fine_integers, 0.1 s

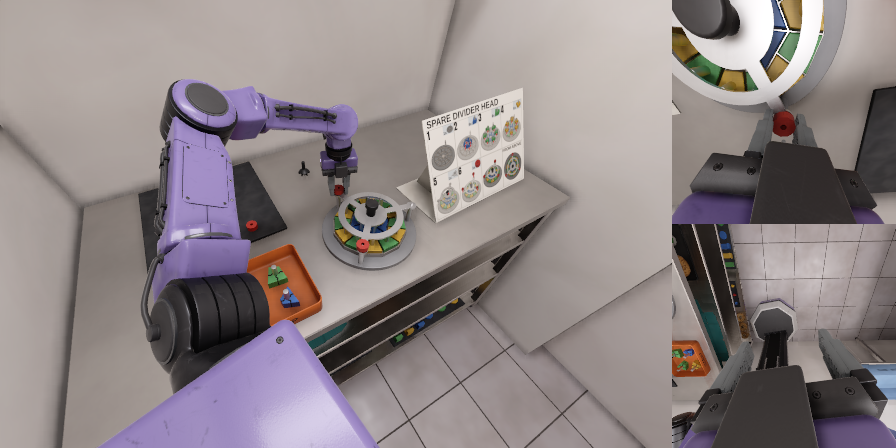R 388 -171 384, 0 0 -100, 0 -100 0, 94. L 489 548 90, 0 0 -100, -87 48 0, 31. Base. Head 52 48. Camera 99 62 630, 41 53 -74, 79 -62 0
38843,-17054,38444,-31398,-23,-1,9400,48930,54809,9003,-15925,27031,-25,3055,0,0,0,9064,8375

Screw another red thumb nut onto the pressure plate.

38802,-17004,38473,-31399,-13,-5,9400,48874,54882,8998,-15926,27032,-26,4555,1,0,5,9055,8373
